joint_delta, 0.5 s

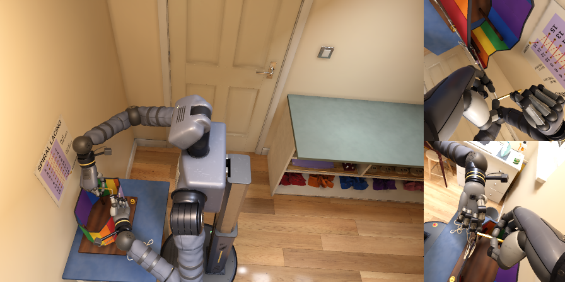R joints 66 20 -62 95 92 -85 -15, 438 22 408, -27 -10 -96, 2 99 -11, 0, tips 18 37 106, 19 52 108, 6 45 65, -10 42 58, -22 41 53. L joints -10 28 -16 128 82 -46 126, 403 34 403, 34 -82 46, -18 43 89, 6, tips 18 -32 107, 18 -62 108, 6 -43 74, -10 -40 66, -21 -39 59. Torso joints 923. Base. Camera 46 649 1600, -4 -61 -79, -100 -3 7

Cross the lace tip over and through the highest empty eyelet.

R501499500499501499501501t500502499i501496498m500499502r500499501l500499501 L500500499500498500502501t500500500i500501500m500500499r500500500l499500500 B500500500
